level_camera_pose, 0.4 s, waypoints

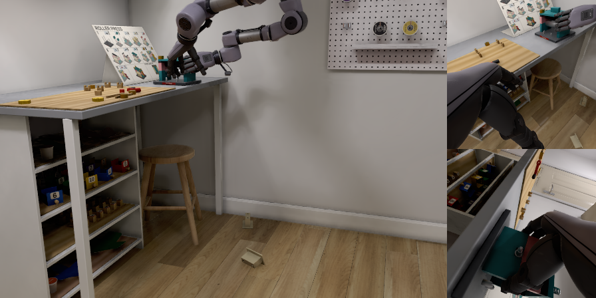R -167 138 2034, -77 36 53, -58 -4 -82, 63, tips 17 0 125, 24 85 125, 5 73 124, -13 76 121, -38 94 107. L -115 108 1557, 30 91 30, 75 -3 -66, 96, tips 15 12 123, 26 -105 124, 5 -106 125, -16 -106 122, -40 -102 103. Base. Camera 998, 0 24 97, 100 1 0
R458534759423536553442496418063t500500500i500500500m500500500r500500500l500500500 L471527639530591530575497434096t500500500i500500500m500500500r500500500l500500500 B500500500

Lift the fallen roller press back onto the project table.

R455534760423536553442497418048t493543496i499478498m500490497r500495499l500498501 L471527639530591530576497435096
